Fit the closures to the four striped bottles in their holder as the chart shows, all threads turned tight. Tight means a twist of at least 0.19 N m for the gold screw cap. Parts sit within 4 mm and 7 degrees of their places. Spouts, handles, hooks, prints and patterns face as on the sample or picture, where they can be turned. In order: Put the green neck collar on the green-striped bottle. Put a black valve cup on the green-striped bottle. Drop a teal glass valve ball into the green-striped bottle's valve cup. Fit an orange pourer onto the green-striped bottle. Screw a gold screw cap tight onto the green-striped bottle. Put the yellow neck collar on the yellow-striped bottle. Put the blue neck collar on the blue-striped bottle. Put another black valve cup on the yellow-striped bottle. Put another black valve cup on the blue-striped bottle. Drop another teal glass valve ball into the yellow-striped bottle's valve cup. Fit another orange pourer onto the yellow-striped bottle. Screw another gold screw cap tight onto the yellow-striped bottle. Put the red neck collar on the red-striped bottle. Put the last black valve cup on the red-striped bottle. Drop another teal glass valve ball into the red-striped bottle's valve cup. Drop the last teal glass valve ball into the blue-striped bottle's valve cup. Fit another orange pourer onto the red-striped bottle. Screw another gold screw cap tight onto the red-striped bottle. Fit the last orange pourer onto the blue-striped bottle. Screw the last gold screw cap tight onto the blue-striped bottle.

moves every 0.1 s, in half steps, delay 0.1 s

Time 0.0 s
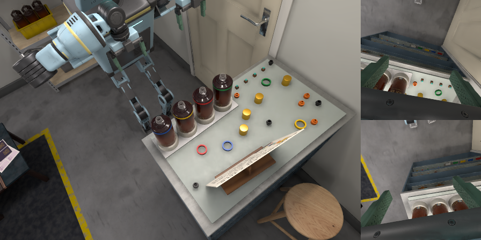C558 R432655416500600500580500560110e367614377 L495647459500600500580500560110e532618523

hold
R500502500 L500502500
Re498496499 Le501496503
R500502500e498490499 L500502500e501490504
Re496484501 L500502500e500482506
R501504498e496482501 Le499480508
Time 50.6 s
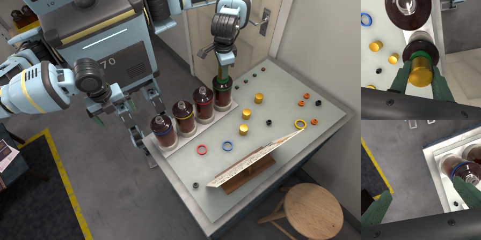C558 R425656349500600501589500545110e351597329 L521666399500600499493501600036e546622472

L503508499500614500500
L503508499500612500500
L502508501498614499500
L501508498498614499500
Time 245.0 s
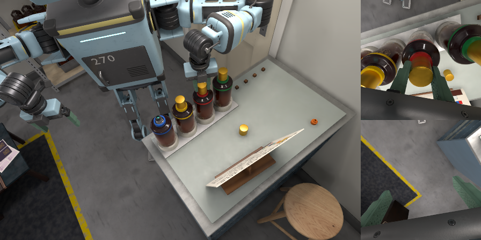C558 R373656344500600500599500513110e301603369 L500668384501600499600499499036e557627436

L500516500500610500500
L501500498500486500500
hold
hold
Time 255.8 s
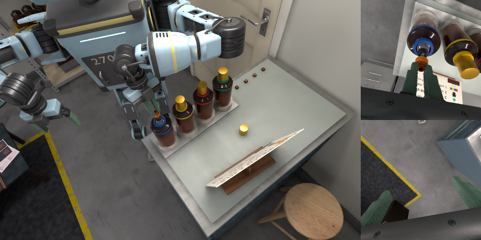C558 R373656344500600500599500513110e301603370 L458657354519596477577500564012e523610384

L500510500
L500520500
L502522501
L502516501
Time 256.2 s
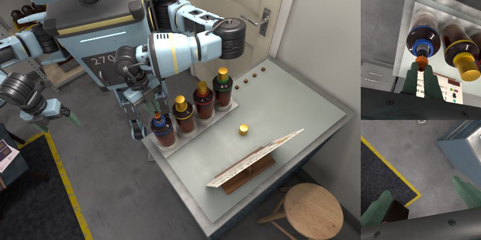C558 R373656344500600500599500513110e301603370 L458659354518596477577501564012e523611384

L500512500
L500508500
L500508500
hold
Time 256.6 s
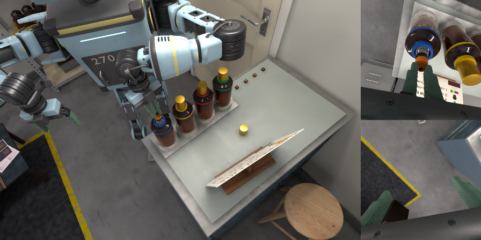C558 R373656344500600500599500513110e301603370 L458661354518595477577501564012e524613384

hold
L500504500
L498498499
hold
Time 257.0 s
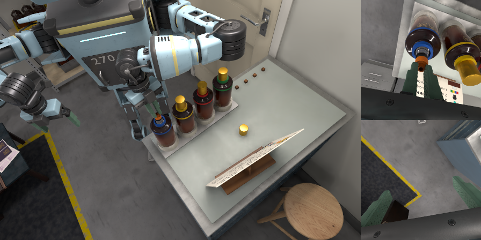C558 R373656344500600501599500513110e301603370 L458661354518595477577501564012e524613383

L500500500
L500504500
L500506500
hold
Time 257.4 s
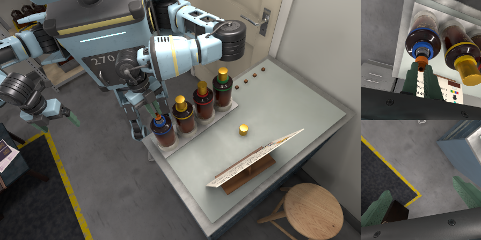C558 R373656344500600500599500513110e301603370 L458661354518596477577501564012e524613383

L500502500
hold
hold
L500504500
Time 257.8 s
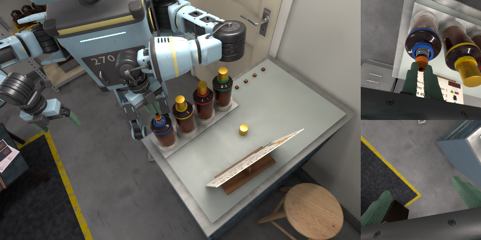C558 R373656344500600500599500513110e301603370 L458662354518596477577501564012e524613383

L500508500500500500517
L500508500
hold
hold
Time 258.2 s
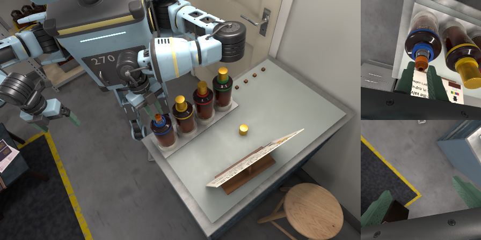C558 R373656344500600500599500513110e301603370 L458663354518596477577501564029e524614383

L500500500502500501500
L500502500513500511500
L499504502525500521500
L499504502530500525500
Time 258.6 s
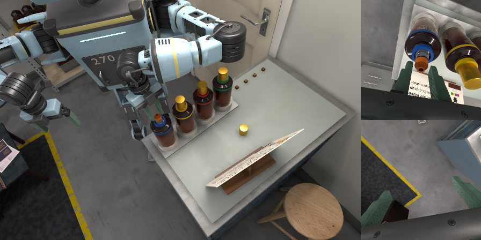C558 R373656344500600500599500513110e301603370 L458663354515597481577500564029e524615384

L499502502528500524500
L498500499516500516500
L498500499506500506500
hold
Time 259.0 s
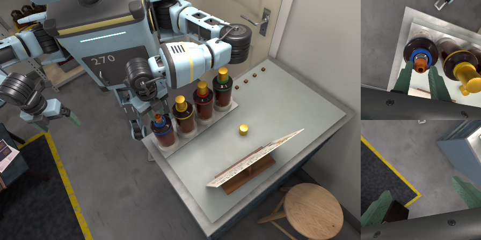C558 R373656344500600500599500513110e301603370 L458663354500600499577501564029e528619386

L500500500500500500471
hold
hold
hold
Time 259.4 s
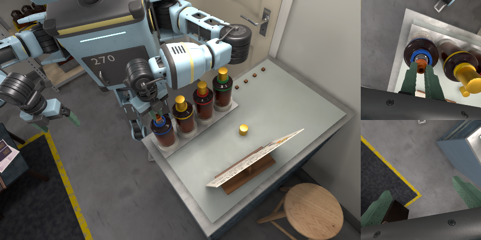C558 R373656344500600500599500513110e301603370 L458663354499600499577501564013e528619386

L500500500
hold
hold
L500508500
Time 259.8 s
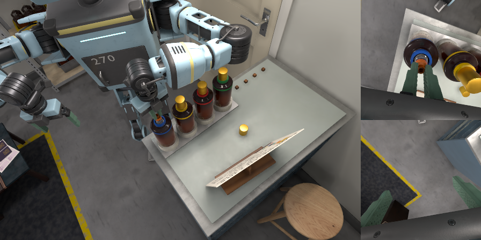C558 R373656344500600500599500513110e301603370 L458663354499600499577501564012e528619386

L500516500
L500526500501500498500
L500534500
L502536501
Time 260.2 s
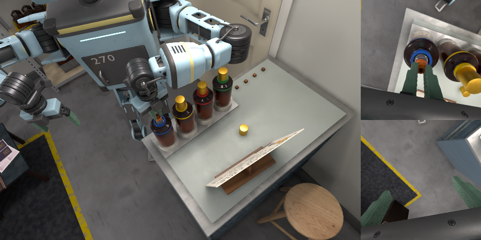C558 R373656344500600500599500513110e301603370 L458664354499600498577501564012e528619386

L502534501
L500520500
L500506500e500494500
L500502500
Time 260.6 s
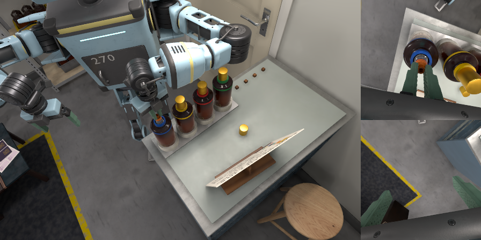C558 R373657344500600501599500513110e301603369 L458664354500600498577501564012e528619386

hold
hold
hold
L500502500500500500512
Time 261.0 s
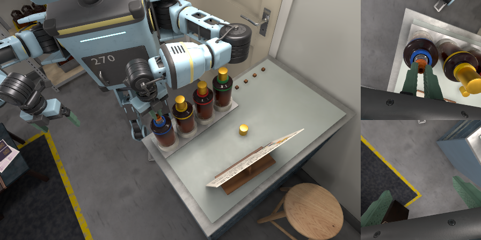C558 R373656344500600500599500513110e301603370 L458664354500600499577501564012e528618386

hold
L500500500
hold
hold
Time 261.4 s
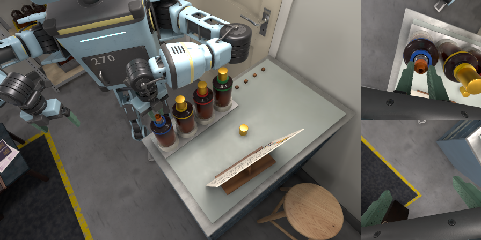C558 R373656344500600500599500513110e301603370 L458664354500600499577501564024e528618386

hold
L501498498
L500488500
L504476501500500500526
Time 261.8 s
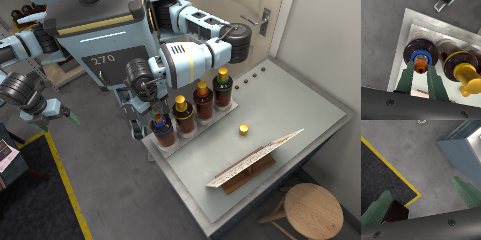C558 R373656344500600500599500513110e301603370 L458663354500600499577501564024e528618386

L527472503
L556476504
L582486507
L599496508
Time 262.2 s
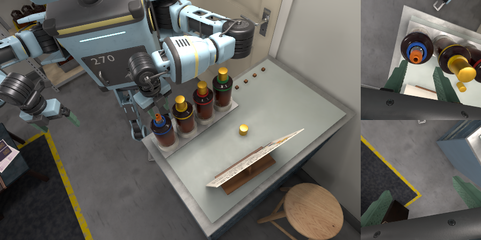C558 R373656344500600500599500513110e301603370 L463658355500600499577501564050e532616390

L605510508
L602520509
L599532508
L595542507e538516568
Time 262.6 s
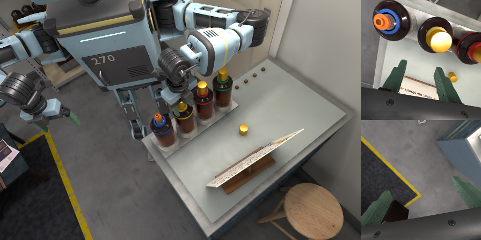C558 R373656344500600500599500513110e301603370 L485660356499600499577501564050e545620405

L590550507
L589554507
L584558507
L584564507
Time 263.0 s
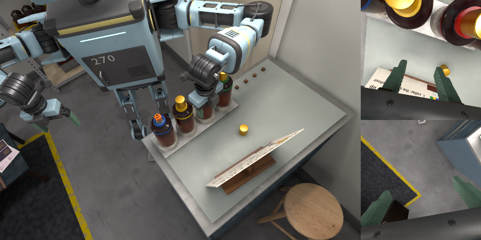C558 R373656344500600500599500513110e301603370 L505670358499600499577501564050e552624419

L584568507
L580566506
L578570505
L574572506
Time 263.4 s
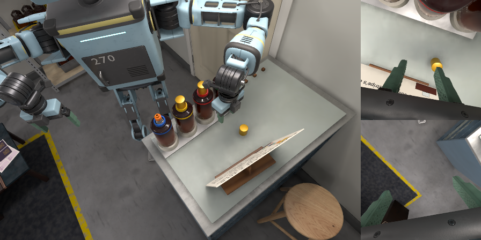C558 R373656344500600500599500513110e301603370 L523684359499600499577501564050e555628430

L568574506
L559574505
L539564503
L521550501
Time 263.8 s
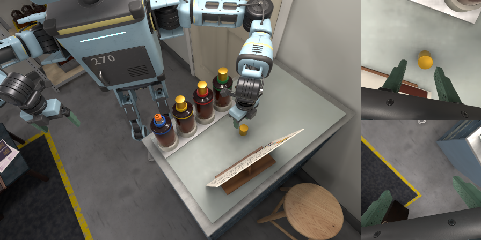C558 R373656344500600500599500513110e301603370 L538700360499600499577501564050e556632435

L506526500
hold
L500500500
hold
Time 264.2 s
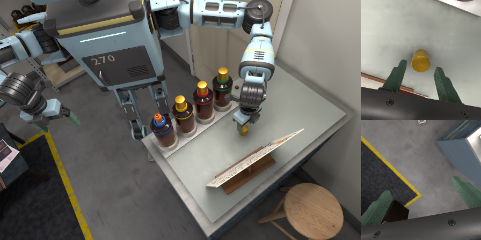C558 R373656344500600500599500513110e301603370 L541707360499600499577501564050e556633434

L500504500
L500518500
L500534500e497502489
L500542500
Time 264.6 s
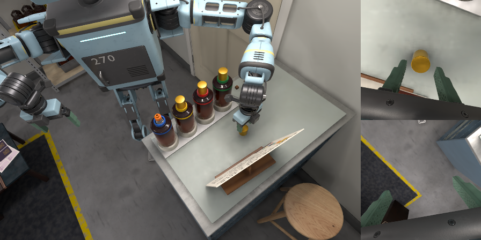C558 R373656344500600500599500513110e301603370 L541708360500600499577501564050e556634434

L501538498
L500530500
L500518500
hold
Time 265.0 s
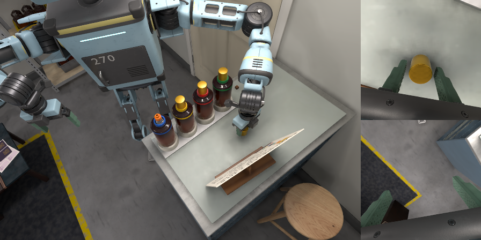C558 R373656344500600500599500513110e301603370 L541716360500600499577501564050e555635432

L499502502
L499500502500500500460
L500500500500500500460
L500502500500500500460
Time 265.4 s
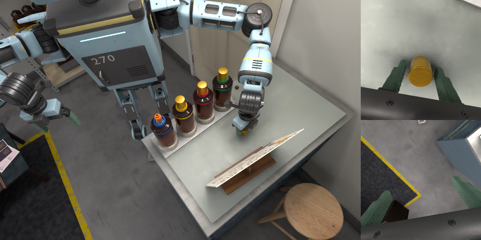C558 R373656344500600500599500513110e301603370 L541717360500600499577501564049e555635432

L500502500500500500464
hold
hold
L493484496
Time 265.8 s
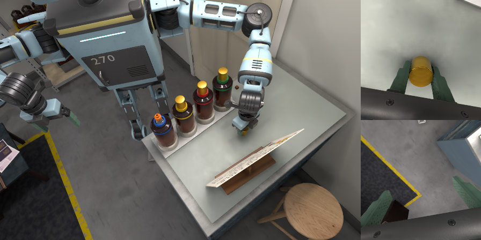C558 R373656344500600500599500513110e301603370 L541717360500600499577501564036e555635432

L484464492500498500500
L466444482500490500500
L449434475500482500500
L437432468500478500500
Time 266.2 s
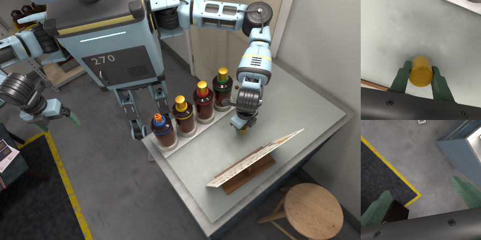C558 R373656344500600500599500513110e301603370 L537710358500600499575501566036e555634431

L430434468502478501500
L425434471502478501500
L424436475500476500500e484482453
L421438478500476500500e482480452
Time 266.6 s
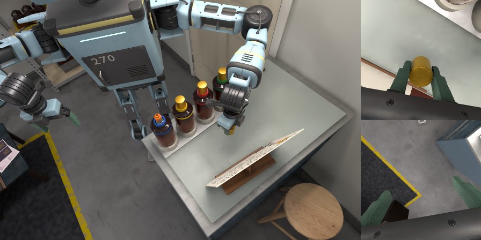C558 R373656344500600500599500513110e301603370 L522696352500600499563501578036e553632423

L420440481500478500500e481482449
L418442485500478500500e479484449
L417440489500476500500e475482449
L416436493499476502500e472478451
